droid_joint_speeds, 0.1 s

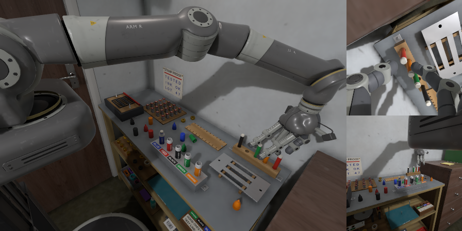R joints 13 84 -55 43 -95 -89 9, 694 -377 139, -4 3 -100, -85 53 5, 23, tips 0 -24 176, 30 125 157, 0 23 178, -30 122 159. Torso joints 912. Base. Camera 80 -430 584, 57 61 -55, 74 -67 2

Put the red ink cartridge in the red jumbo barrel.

[0.00, 0.00, 0.00, 0.00, 0.00, 0.00, 0.00, 0.84, 0.000, 0.000, 0.000, 0.000, 0.000, 0.000, 0.000, 0.000, 0.000, 0.000, 0.000, 0.000, 0.000, 0.000, 0.000, 0.00]
